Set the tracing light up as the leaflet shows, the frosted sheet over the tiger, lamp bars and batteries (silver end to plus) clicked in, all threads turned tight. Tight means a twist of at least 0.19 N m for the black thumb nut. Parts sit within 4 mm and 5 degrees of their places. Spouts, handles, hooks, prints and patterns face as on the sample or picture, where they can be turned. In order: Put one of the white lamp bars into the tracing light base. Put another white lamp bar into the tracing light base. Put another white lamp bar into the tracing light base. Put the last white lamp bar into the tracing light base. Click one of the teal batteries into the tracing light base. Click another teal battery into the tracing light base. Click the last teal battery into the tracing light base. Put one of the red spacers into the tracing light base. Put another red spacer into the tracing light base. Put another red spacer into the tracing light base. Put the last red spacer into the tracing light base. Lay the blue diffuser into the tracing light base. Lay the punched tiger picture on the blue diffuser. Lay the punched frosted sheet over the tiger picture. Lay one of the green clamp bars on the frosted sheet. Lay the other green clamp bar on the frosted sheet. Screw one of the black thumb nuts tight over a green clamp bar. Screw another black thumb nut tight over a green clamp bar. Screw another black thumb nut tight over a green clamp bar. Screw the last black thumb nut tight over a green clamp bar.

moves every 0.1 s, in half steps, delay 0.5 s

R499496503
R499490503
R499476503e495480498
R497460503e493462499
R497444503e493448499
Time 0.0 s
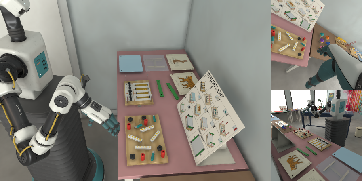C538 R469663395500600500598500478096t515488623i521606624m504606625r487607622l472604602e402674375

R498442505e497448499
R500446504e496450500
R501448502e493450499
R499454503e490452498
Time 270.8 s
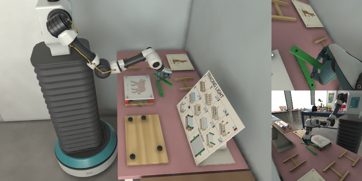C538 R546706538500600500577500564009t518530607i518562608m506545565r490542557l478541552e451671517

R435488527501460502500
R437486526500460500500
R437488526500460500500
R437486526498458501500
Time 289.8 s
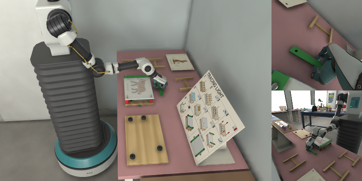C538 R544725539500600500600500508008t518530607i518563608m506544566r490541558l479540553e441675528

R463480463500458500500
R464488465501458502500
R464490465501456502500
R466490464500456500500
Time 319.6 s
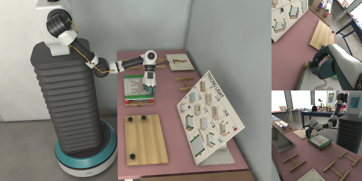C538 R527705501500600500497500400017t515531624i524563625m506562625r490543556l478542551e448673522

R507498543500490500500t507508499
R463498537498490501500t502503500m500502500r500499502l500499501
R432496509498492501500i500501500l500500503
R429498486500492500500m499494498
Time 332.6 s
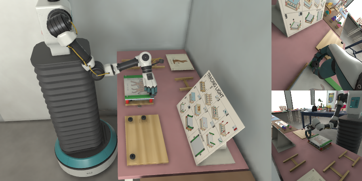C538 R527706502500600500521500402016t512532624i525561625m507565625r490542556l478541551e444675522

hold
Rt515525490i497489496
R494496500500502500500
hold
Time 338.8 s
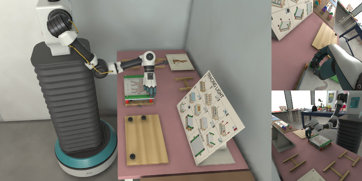C538 R527706501500600500509500400018t509530624i525561625m506565626r490543556l478542551e446674522

R501496502500432500500m500499500r500500502l500500503
R499496503500452500500l500500502
R499496503500476500500r500500502
Rr500500502
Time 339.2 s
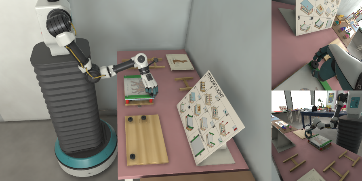C538 R526707501500600500565500424029t513524624i524569625m506569626r490541561l478540555e434681515

Rr500500502l501500501
R498496501r500500502l501500501
hold
Rt501506500i500497501m500494500
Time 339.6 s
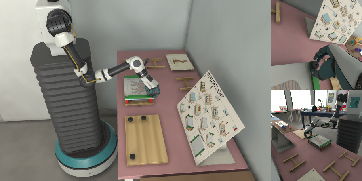C538 R527706501499600500587500451029t514525625i523568625m506568626r490541563l478539558e429682508

hold
Ri500496500m500494500
Rt500500499i500494500m500494500
Ri500494500m500499500
Ri500497500
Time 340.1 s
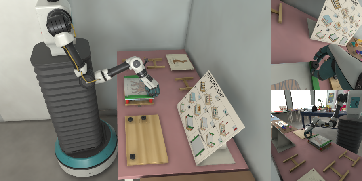C538 R527706501500600500587500452027t514526625i523568625m506567626r490541565l479539559e429682507

Rt501514497i499496498m500494497l500500499
Rt502524493i499492496m500489495r500500497l500500497
R496496502500506500500t503525492i499491496m499489495
R496496502499520498500t502523493m499489495r500500497
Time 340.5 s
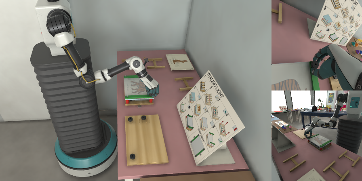C538 R527706501500600500587500451021t515527624i524563626m506562626r490541565l479539559e429682507

R498496501499530498500i498490497r500500497l501501498
R498496501500536500500t503523493i498489497m500488495l501501498
R498496501500536500500t505526491i498488496m500486494r500500497l501501498
R496496502500536500500t507529489i497487495m499485493r500501497l500500498
R496496502500536500500t508530488i497487495m499484492l500500498
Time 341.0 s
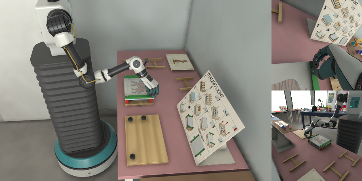C538 R527706501499600500586500449017t515530624i524562625m506561625r490541563l479539557e429682508

R496496500500538500500t510530488m499483492r500501497l500500498
R494496500500538500500l500501498
R494496500500538500500
R494496502498538501500t514530488r499501499
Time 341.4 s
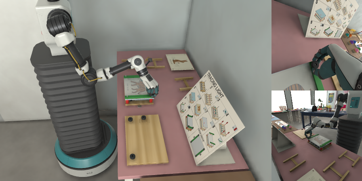C538 R527706501500600500572500431016t511530624i525561625m507562626r490541560l479540554e432681514

R495496504500538500500
R497496503500536500500t515529488i497486494l500501499
R497496503500536500500
R497496503500538500500t517529488i496485494
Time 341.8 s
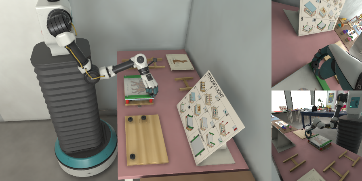C538 R527706501500600500553500415016t509531624i524561625m507563626r490542557l479541552e436679517

R497494503500538500500
R499494503501538502500t520528488r500501500
R497494503501538502500
R502494504502530499500t521528488i496483494m499488494
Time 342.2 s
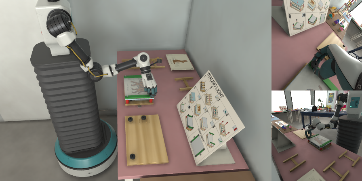C538 R526707501500600500532500405014t508532623i525561625m507561625r490542556l478542551e441677520

R506494504501516497500i496482493m499492496
hold
Rt509525490i497485495m499492496
hold
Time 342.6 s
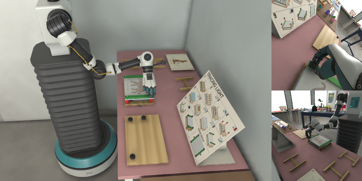C538 R526707501499600499510499401011t507533623i525562625m507558624r489543556l478542551e445675522

hold
R505494502500494500500t510515495i497491497m500498498r500499502l501499502
R505494502500486500500t509498500i499502499m501509501r500499503l501499503
R505494502502486499500t509487502i500509500m501516502r500498508l501497506
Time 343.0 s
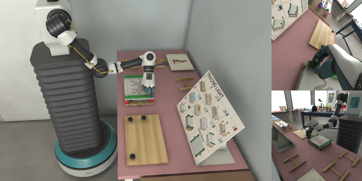C538 R525707501500600499497499400009t508535622i525563625m506555623r490543556l478542551e447673522

R504492500502494499500t509485502i500509500m501517502r500498507l501498507
R500476496502506499500t508487501i499508500
R495462487500514500500t502494500i499503500m500504500r500499503l500500503
R488462460499514498500t500499500
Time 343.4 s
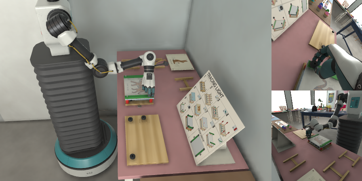C538 R525707501499600499501499400011t507535622i524564625m505557623r490542558l478541552e447673522

R479480429500508500500i500499500m500499500
R470496402500504500500
R467504388500504500500t499501500
R467508384500506500500
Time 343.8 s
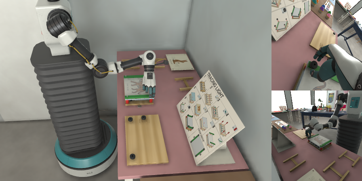C538 R526703500500600500499500400039t517520624i524573625m506573625r490540565l479539559e448673522

R466510382500506500500
R467510384500506500500
R466508382498504501500
R466508382498504501500
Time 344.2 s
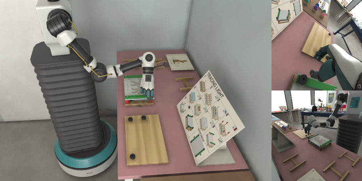C538 R521702483500600500494500400037t516521624i524572625m506573625r490540566l479539559e445675507

R466508382500506500500
R467508384500506500500
R466508382499506498500
R467510384
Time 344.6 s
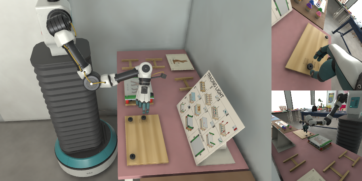C538 R515704460500600500491500400036t515521624i524572625m506572625r490540566l479539559e439674486

R467508384500504500500
R468508386498506501500
R469508387498506501500
R471508399
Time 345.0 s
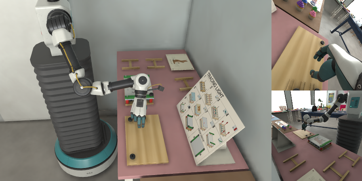C538 R510706439500600500487500401036t515521624i524572625m506572625r490540566l479539559e433668470

R475504413499504498500
R481510439
R488514460
R492512482
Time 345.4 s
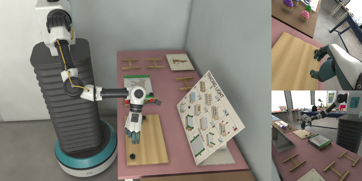C538 R503709413499600500484500401036t515521624i524572625m506572625r490540566l479539559e426656452

hold
hold
hold
R499506503501502502500
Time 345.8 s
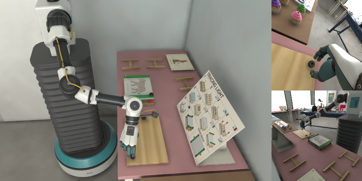C538 R499712399500600500482500402036t515521624i524572625m506572625r490540566l479539559e425651448

R499514503
R500520504
R498520505
R500514504
R499510503
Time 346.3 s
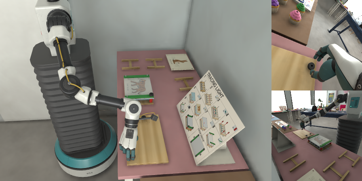C538 R499713398500600500482500402036t515521624i524572625m506572625r490540566l479539559e426652449

hold
hold
hold
Rt500504500i500496500m500496500
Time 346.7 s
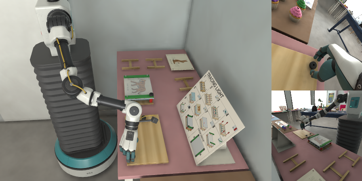C538 R498717398499600500481500402036t515521624i524572625m506572625r490540566l479539559e427655452

hold
Ri500496500m500496500
Rt500503500i500496500m500496500
Rt500503500i500496500m500496500
Rt500503500i500496500m500496500
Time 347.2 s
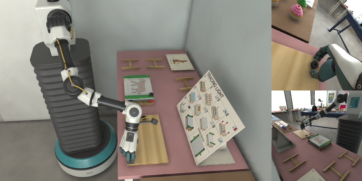C538 R499719398499600500481500402036t515521624i524572625m506572625r490540566l479539559e428655453

Rt500503500i500496500m500495500
Rt500503500i500496500
Rt500499500i500501500m500495500
Rt500501500i500499500m500499500
Rt500508498i499496499m500498499r500500499l500500499
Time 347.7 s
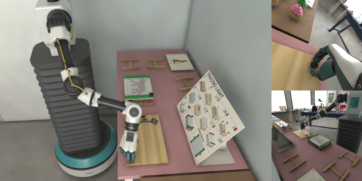C538 R499719398500600500481500402025t515526624i524566625m506566625r490540566l479539559e428655452

Rt501516496i499492498m500495497r500500497l501500497
Rt501514496i499494498
Rt501513497i499493498m500494498r500500497
Rr500500497l501500498
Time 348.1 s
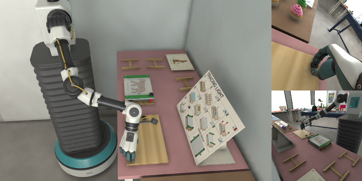C538 R499718398500600500481500402021t515526624i524564625m506561626r490540566l479539559e428655452

Rt501513497i499492498l501500498
Rr500500497l500500498
Rt501514496m499493497r500501497l500500498
R499488503l500500498
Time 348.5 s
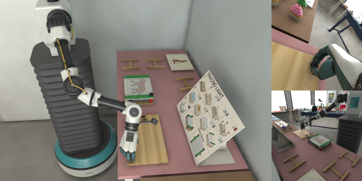C538 R499719398499600500481500402018t515529624i524563625m506561625r490540563l479539557e428655452

R499474503t502515496r500501498l500501498
R499470503i499492497r500501498l500501498
Rt502516495i499491497
R499492503r500501499l500501499
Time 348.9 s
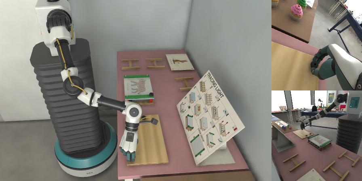C538 R499719398500600500481500402018t515529624i524563626m506561625r490540560l479539554e428655452

Rm500493497r500501499
R499494503l500501499
Rt502517495r499501499
Rr499501499
